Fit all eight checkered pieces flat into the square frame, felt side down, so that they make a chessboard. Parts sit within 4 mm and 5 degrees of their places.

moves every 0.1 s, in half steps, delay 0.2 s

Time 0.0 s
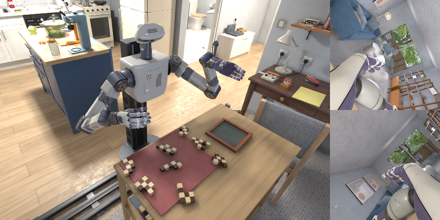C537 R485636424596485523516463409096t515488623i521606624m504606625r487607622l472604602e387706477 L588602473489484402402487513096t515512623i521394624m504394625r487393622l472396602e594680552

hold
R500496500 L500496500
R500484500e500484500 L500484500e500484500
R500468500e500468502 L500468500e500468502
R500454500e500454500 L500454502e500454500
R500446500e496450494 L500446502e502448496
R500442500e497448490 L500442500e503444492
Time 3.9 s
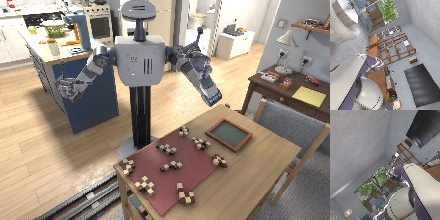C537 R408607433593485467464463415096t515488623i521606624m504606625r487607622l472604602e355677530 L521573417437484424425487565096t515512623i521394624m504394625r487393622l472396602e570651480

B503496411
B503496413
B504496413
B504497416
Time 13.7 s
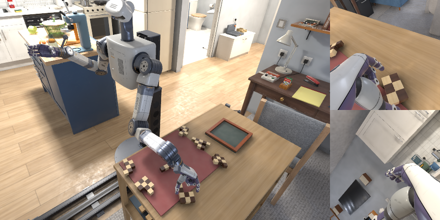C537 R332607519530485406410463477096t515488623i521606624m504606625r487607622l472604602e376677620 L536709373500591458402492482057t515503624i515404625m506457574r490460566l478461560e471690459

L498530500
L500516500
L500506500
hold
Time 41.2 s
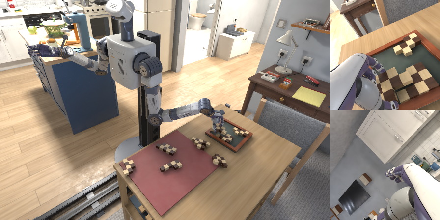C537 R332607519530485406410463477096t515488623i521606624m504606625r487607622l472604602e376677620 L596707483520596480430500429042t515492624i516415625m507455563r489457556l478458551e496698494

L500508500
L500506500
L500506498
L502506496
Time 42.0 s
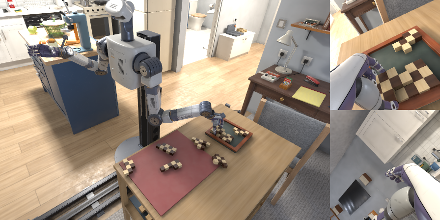C537 R332607519530485406410463477096t515488623i521606624m504606625r487607622l472604602e376677620 L596711482519597483430501428042t515492624i515415625m507455563r489457556l478458551e496698494

L498508500
L496506500
hold
hold
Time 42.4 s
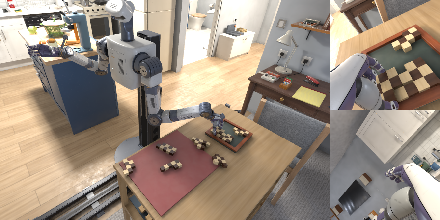C537 R332607519530485406410463477096t515488623i521606624m504606625r487607622l472604602e376677620 L596712482519597483430501428042t515492624i515415625m507455563r489457556l478458551e495698494

hold
Lt501490500i501510500
Lt501500500i500501500
Lt500502500i500498500
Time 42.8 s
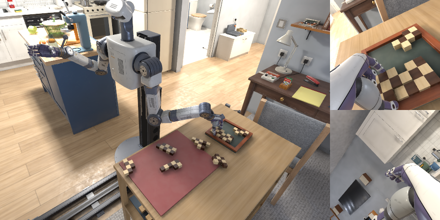C537 R332607519530485406410463477096t515488623i521606624m504606625r487607622l472604602e376677620 L596713482519597483430501428043t515493624i515415625m507455563r489457556l478458551e494698494

Lt500504500i500496500
Lt500508500i500492500m500501503r500501502l500501501
Lm500501506r501503503l501503503
Lt500503500m500500506r500502506l501501504
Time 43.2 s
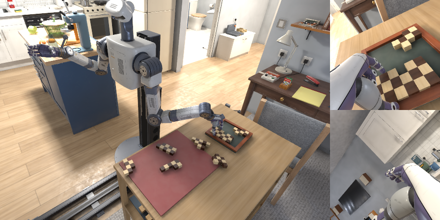C537 R332607519530485406410463477096t515488623i521606624m504606625r487607622l472604602e376677620 L596713482519597483430501428050t515498624i515409626m507455564r489457556l478459551e494698494

Lm500500506r500501504l501501503
Lm500500505l500499504
Lr500500502l501501504
L500492500m500500502l501500504
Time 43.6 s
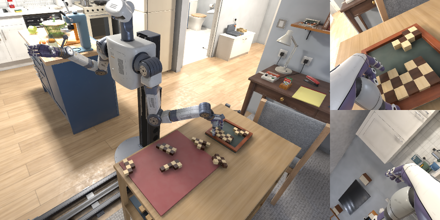C537 R332607519530485406410463477096t515488623i521606624m504606625r487607622l472604602e376677620 L596713482519597483430501428055t515501624i515405625m507456572r490460562l478460556e494698494

L500478500r500500502l500500502
L492462494498496500500r500500502l500500501
L479450483494490500500r500500502
L456452465492482499500r500500502
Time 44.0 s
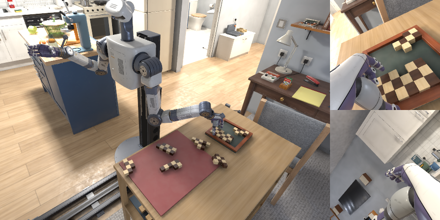C537 R332607519530485406410463477096t515488623i521606624m504606625r487607622l472604602e376677620 L595709482519597482431500428055t515501624i515405625m507456574r490460564l478461559e496698493

L433464448490476497500e451496415
L418480435488472497500e416486378
L408492428486470497500e401478385
L410502430488472497500e403474422
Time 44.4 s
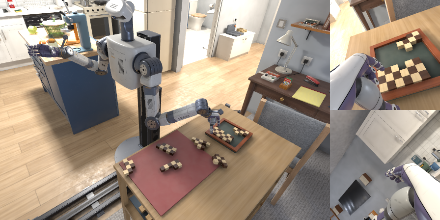C537 R332606519530485406410463477096t515488623i521606624m504606625r487607622l472604602e376677620 L586701474523595479441497420055t515501624i515405625m507456574r490460566l478461559e492698484

L416510436490474497500e409474454
L431516447490476497500e422476473
L448524461492480497500
L469524476494488498500
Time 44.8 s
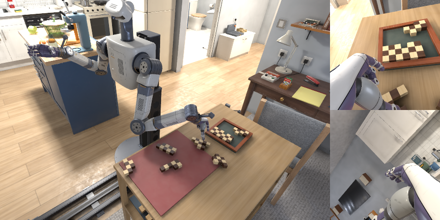C537 R332607519530485406410463477096t515488623i521606624m504606625r487607622l472604602e376677620 L567702460530592476459490409055t515501624i515405625m507456574r490460566l478461559e469692465

L487514489
hold
hold
hold
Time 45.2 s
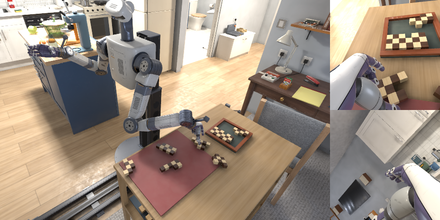C537 R332607519530485406410463477096t515488623i521606624m504606625r487607622l472604602e376677620 L563705456533591476464488408055t515501624i515405625m507456574r490460566l478461559e463690465

L500524500
L500546500e484496501
L500552500e475488486
L500542500e475482476
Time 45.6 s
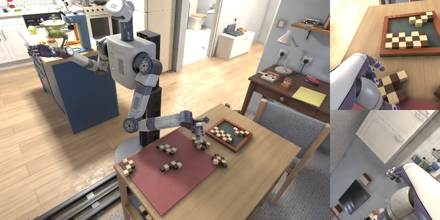C537 R332607519530485406410463477096t515488623i521606624m504606625r487607622l472604602e376677620 L564709456533591476464488408055t515501624i515405625m507456574r490460566l478461559e462690465

L500524500e485488485
hold
hold
hold
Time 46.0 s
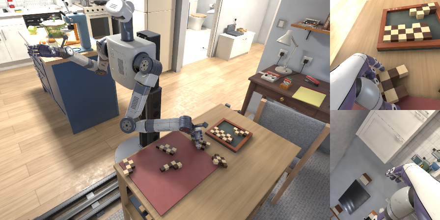C537 R332607519530485406410463477096t515488623i521606624m504606625r487607622l472604602e376677620 L564715456533591476463488408055t515501624i515405625m507456574r490460566l478461559e459688462

Lt500490500i500511500
Lt500489501i500512501m500500499r500500499l501500499
Lt500497500i500503500m500500501r501500500l501500500
Lt500497500i500504500
Lt501478498i501522498m500500498r500500498l500500499
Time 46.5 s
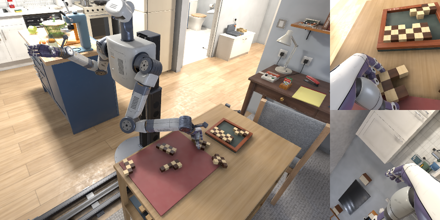C537 R332607519530485406410463477096t515488623i521606624m504606625r487607622l472604602e376677620 L564715456533591476464488408045t515494625i515413626m507456574r491460566l479461559e459688462

Lt502460492i503539491r499500497l500500497
Lt504453488i505545487m500500497
Lt503455489i505543488m500500497r500500497l501500497
L500492500t503459490i503541489m500500497r500500497
L500476500t504465493i501536492m500500497l501499498
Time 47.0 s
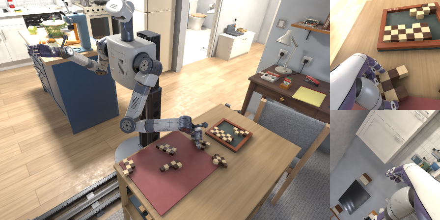C537 R332607519530485406410463477096t515488623i521606624m504606625r487607622l472604602e376677620 L564715456533591476463488408041t515492625i516415626m507456572r490460563l479461557e459688462

L508458505500502500500t503472496i503528496m500500497r500500497l500500498
L519444511502508498500t502480498i503520498m500500497l500500498
L542446527504516496500t501485499i502515499m500500497r500499497l500500498
L569462545504524494500t500489499i501511499m500500497l500499498e571530525
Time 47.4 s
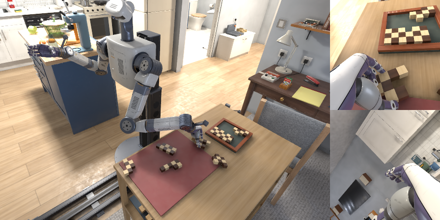C537 R332607519530485406410463477096t515488623i521606624m504606625r487607622l472604602e376677620 L564711457532591476463488408041t515492625i515415625m507456568r490460560l479460554e460687461

L590478558505526492500e588536542
L596486560505526492500t501482499i501517499m500499499r500498499l500499499e591532550
L596492560502524494500t501477498i502523498m500499499l500499500e589524552
L594494562502520494500t501478498i502522498l500499500e589518552
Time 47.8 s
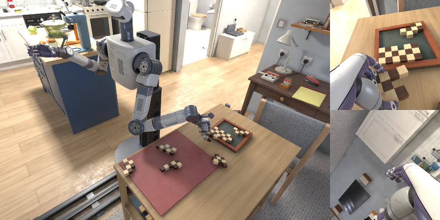C537 R332607519530485406410463477096t515488623i521606624m504606625r487607622l472604602e376677620 L579702466532591473448493415042t515493624i515415625m507456564r490459557l479460552e477694467

L594498562502518494500t501478498r499499499e587512554
L596500562502516494500i502523498e585506556
L594504562502514496500
L592506560500512496500
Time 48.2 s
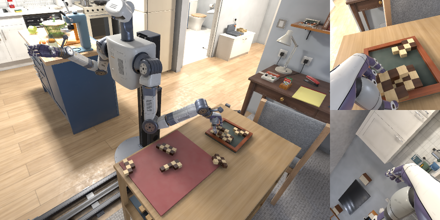C537 R332607519530485406410463477096t515488623i521606624m504606625r487607622l472604602e376677620 L598702478531590470436497423042t515492624i515415625m507455563r490457556l478459551e495696478

L587510556500510496500t502476498i502524497
L577512549500506496500t502474497i502526496
L560516540t502473497i502527496
L540522529500502498500
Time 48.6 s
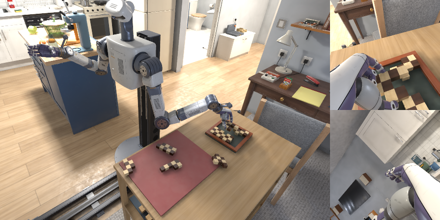C537 R332607519530485406410463477096t515488623i521606624m504606625r487607622l472604602e376677620 L616703490530590468430499429042t515492624i516415626m507455563r490457556l478458551e509695487

L523520516i501526496
hold
hold
Lt502475497i502525497
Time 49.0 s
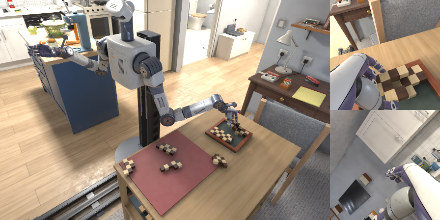C537 R332607519530485406410463477096t515488623i521606624m504606625r487607622l472604602e376677620 L624706495531590468429499430042t515492624i515415625m507455563r490457556l478458551e513694490

hold
L500502500t502476497i503523497
L500506500502500500500t501476497
L502512500
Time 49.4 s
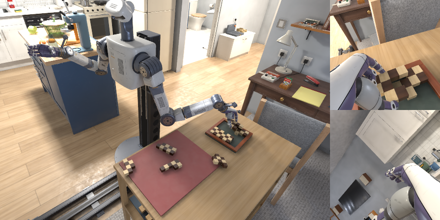C537 R332607519530485406410463477096t515488623i521606624m504606625r487607622l472604602e376677620 L623706495531590468429500430042t515492624i514415625m507455563r490457556l478458551e513694490

L502512500
L500510500
L500508500
L500508500t501477497i501522497
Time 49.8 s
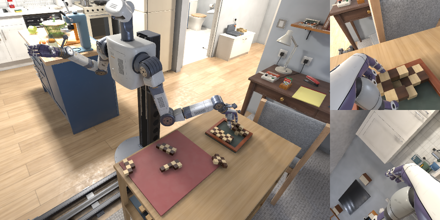C537 R332607519530485406410463477096t515488623i521606624m504606625r487607622l472604602e376677620 L624709495531590469429500430042t515492624i515415626m507455563r490457556l478458551e513694490

L500506500
L498508500
L498508500t501479498i502520498
L500506500t501481499i502519499
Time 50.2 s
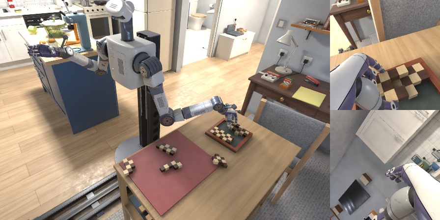C537 R331607519530485406410463477096t515488623i521606624m504606625r487607622l472604602e376677620 L624710495531590469429500430042t515492624i514415625m507455563r490457556l478458551e512694490

L500506500t501483499i502517499
L500510500
L502510500t501478498i502522498
L502508500t501475497i502525497
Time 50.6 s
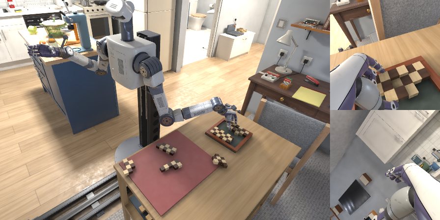C537 R332607519530485406410463477096t515488623i521606624m504606625r487607622l472604602e376677620 L624712495531590469429500430042t515492624i515415625m507455563r490457556l478458551e511694490

L502504502
hold
Lt502476498i502524497
hold
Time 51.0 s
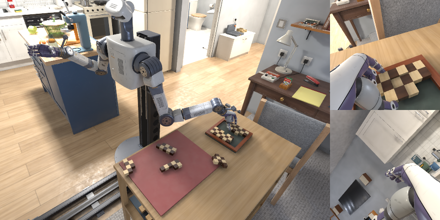C537 R332607519530485406410463477096t515488623i521606624m504606625r487607622l472604602e376677620 L624713495531590469429500430042t515492624i515415625m507455563r490457556l478458551e511694490

Lt502477498i502523497
Lt501488500i501512500
Lt499500500i500500501
L500498500t500502500i500498500
Lt500504500i500496500
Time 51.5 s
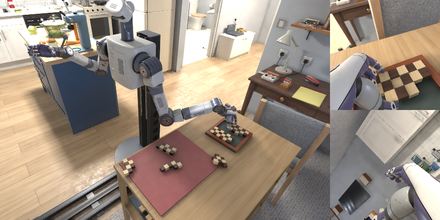C537 R332607519530485406410463477096t515488623i521606624m504606625r487607622l472604602e376677620 L624713495531590469429500430044t515493625i515414626m507455563r490457556l478458551e511694490

Lt500505500i500495500m500501503r500501502l500501502
Lt500504500i500496500m500501507r501503503l500501504
Lt500502500m500502507r500502506l500501503
Lm500500506r500501503l501501505
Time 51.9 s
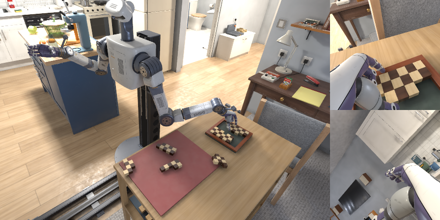C537 R332607519530485406410463477096t515488623i521606624m504606625r487607622l472604602e376677620 L624713495531590469429500430051t515498625i515409626m507456566r490459558l478459553e511694490

Lm500500504r500500502
Lt500499500m500500503r500500502l501501503
L500494498l500500502
L500480498r500500502
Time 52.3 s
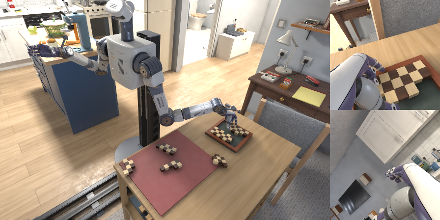C537 R332607519530485406410463477096t515488623i521606624m504606625r487607622l472604602e376677620 L624713495531590469429500430051t515499625i515408626m507457573r490460562l479461558e511694490

L492462495r500500502
L477446490r500500502
L451446479502498502500r500500502
L424454465
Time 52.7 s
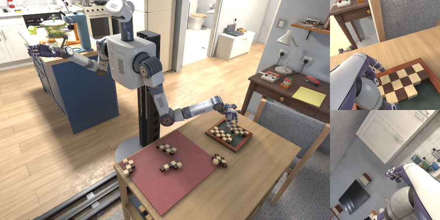C537 R332607519530485406410463477096t515488623i521606624m504606625r487607622l472604602e376677620 L622706494531590469429500430050t515498625i515408626m507457574r490460565l478460559e512694490

L405468456504498504500
L397478453504498504500
L397484453504496504500e424510473
L395490451504496506500e419506475
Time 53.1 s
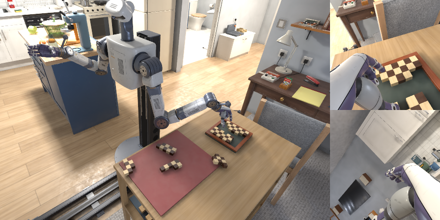C537 R332607518530485406410463477096t515488623i521606624m504606625r487607622l472604602e376677620 L605698486530591472430501429050t515498625i515408626m507457574r490460566l478460559e501696484

L395492451505496508500
L397494451505496508500
L395496451507496508500
L395498451507496508500
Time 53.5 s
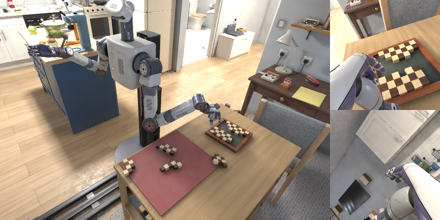C537 R332607519530485406410463477096t515488623i521606624m504606625r487607622l472604602e376677620 L584696477527593475432500426050t515498625i515408626m507457574r490460566l478460559e484697478

L393500449507494510500e402476460
L395500449507494510500e388454431
L397502451509492511500e376430410
L397504449509492511500e368406405
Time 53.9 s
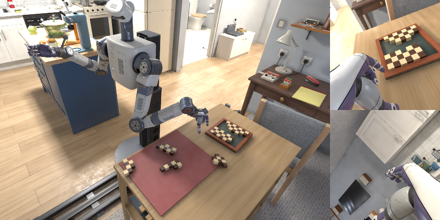C537 R332607519530485406410463477096t515488623i521606624m504606625r487607622l472604602e376677620 L563696467522596481436500424050t515498625i515408626m507457574r490460566l478460559e464692469

L395504449509492513500e369386417
L397504451509492513500e380372432
L397508451511490515500e393364447
L399512451511490515500e408362458
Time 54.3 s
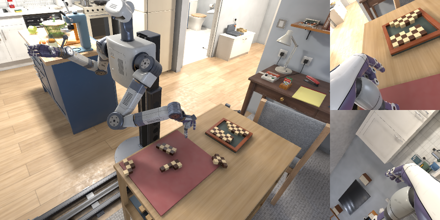C537 R332607518530485406410463477096t515488623i521606624m504606625r487607622l472604602e376677620 L541697457515598488440500420050t515498625i515408626m507457574r490460566l478460559e438670452

L401516452511490515500e426360467
L407520456511490515500e448368471
L424526463509492515500e472394472
L448532475507494510500e492430475
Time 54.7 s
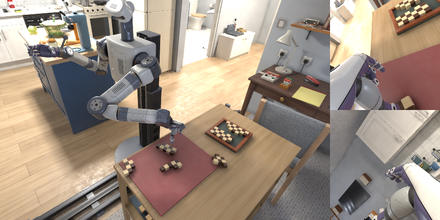C537 R331607519530485406410463477096t515488623i521606624m504606625r487607622l472604602e376677620 L521700448506600496446500416050t515498625i515408626m507457574r490460566l478460559e423642444

L469528484505494508500e503460478
L486514495e503484490
Le502496496
hold
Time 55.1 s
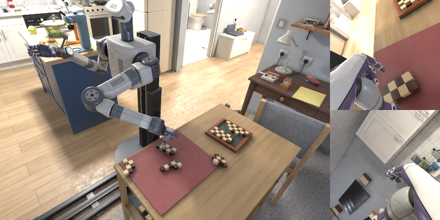C537 R332607519530485406410463477096t515488623i521606624m504606625r487607622l472604602e376677620 L513704444500600500449500414050t515498625i515408626m507457574r490460566l478460559e422633441

hold
L500524500t500496500i500503500e505498492
L500546500e515496481
L500552498t500496500i500503500e518492475
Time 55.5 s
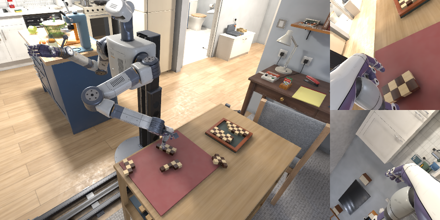C537 R332607519530485406410463477096t515488623i521606624m504606625r487607622l472604602e376677620 L513706445500600500449500414049t515497625i515409626m507457574r490460566l478460559e422632440

L500542498t500496500i500503500e520490475
L500524500i500503500e511492485
Li500503500
Lt500496500i500503500
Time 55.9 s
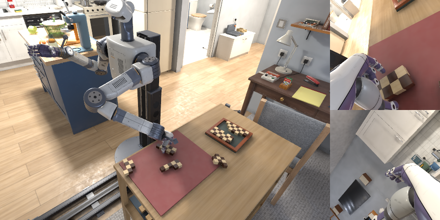C537 R332606518530485406410463477096t515488623i521606624m504606625r487607622l472604602e376677620 L513715444500600500449500414042t515492625i515413626m507457574r490460566l478460559e426631436

Lt501482498i501517498m500500498r500500498l501500498
Lt501494500i501506500m500499500r500500499l501500500
Li500502500m500500501r500500501
Lt500494499i500509499m500500501r500500501
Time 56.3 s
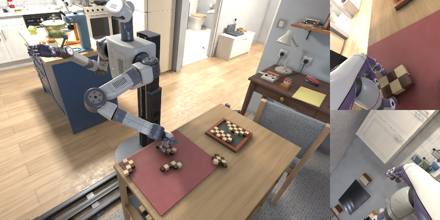C537 R332607519530485406410463477096t515488623i521606624m504606625r487607622l472604602e376677620 L513715444500600500449500414026t515482624i516424625m507457573r490460565l479460558e426631436

Lt501474494i502528493m500500498r500499498l500500498
Lt504459485i506540484m500500497r500500497
Lt504458484i506541483m500500497r500500497l500500497
Lm500500497r500500497l501500498
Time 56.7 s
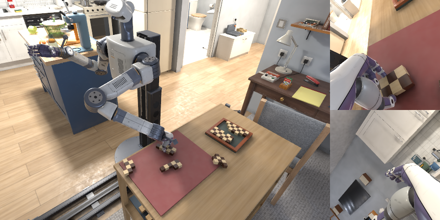C537 R332607519530485406410463477096t515488623i521606624m504606625r487607622l472604602e376677620 L513715444500600500449500414024t515481624i514427625m507456572r490459564l479460557e426631436

L500490500t503463487i506536486m500500497r500500497l501499498e502486494
L500474500t502470491i503531490m500500497r500500497l500499498e505464486
L512456507500502500500t503476494i501525493m500500497r500500497l500500498e514440473
L531446518500504500500t504481496i500520495m500500497l500500498e529430460
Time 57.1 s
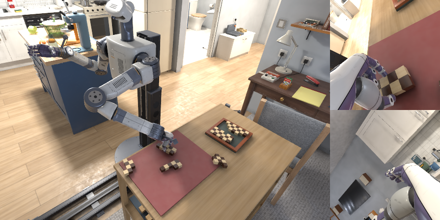C537 R332607519530485406410463477096t515488623i521606624m504606625r487607622l472604602e376677620 L513712444500600500449500414023t514480624i517426625m507456568r490460560l479460555e426628434

L556452534500510500500t503486497i501515497m500500497r500499497l500499498e543454455
L581468547500516500500t501490498i501511498m500500497l500499498e562482446
L599484554500522498500t500491499i501510499m500499498
L604490559500526498500t500485498i502514498r499498499e586538447
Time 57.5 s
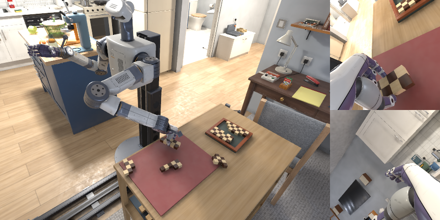C537 R331607519530485406410463477096t515488623i521606624m504606625r487607622l472604602e376677620 L523703450499600500443500418025t516481624i515426625m507456564r490459557l478459552e435618425

L604494559500532500500t501477495i503522495e585568459
L604494561500538498500t502476494i503523494e584596475
L599494556500540498500t501479495i502521494e581614493
L593496554500542498500t501482496i502519495e581628511
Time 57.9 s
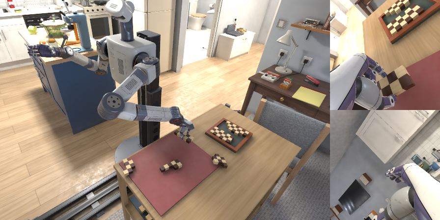C537 R332607519530485406410463477096t515488623i521606624m504606625r487607622l472604602e376677620 L544702462499600500428499431025t515481624i515427626m507455563r490457556l478459551e453630417

L587498548500542500500t501483497i502517496e585626523
L581498545500544500500t501484497i502516497
L575498543500544500500t501483497
L570500541500542500500
